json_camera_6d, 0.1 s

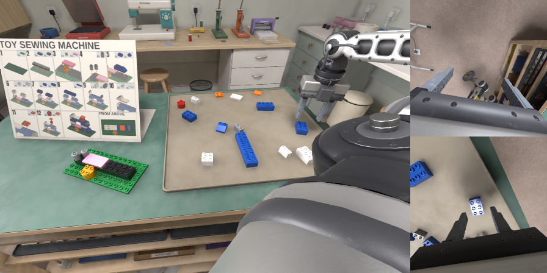R 333 -67 578, 0 74 67, 97 16 -18, 52. L -512 377 4, 0 74 67, -6 -67 74, 110. Base. Head -47 42. Camera 406, 0 -74 -67
{"right": {"position": [0.333, -0.067, 0.578], "rotation": [0.242, -0.649, 0.721, 0.970, 0.162, -0.180], "gripper": 0.052}, "left": {"position": [-0.512, 0.377, 0.004], "rotation": [-0.998, 0.036, -0.042, -0.055, -0.669, 0.742], "gripper": 0.110}, "base": [0.000, 0.000, 0.000], "head": [-0.820, 0.734]}

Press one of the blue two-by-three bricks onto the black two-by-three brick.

{"right": {"position": [0.331, -0.068, 0.579], "rotation": [0.241, -0.649, 0.722, 0.971, 0.159, -0.181], "gripper": 0.052}, "left": {"position": [-0.512, 0.377, 0.004], "rotation": [-0.998, 0.035, -0.042, -0.055, -0.670, 0.741], "gripper": 0.110}, "base": [0.000, 0.000, 0.003], "head": [-0.819, 0.734]}
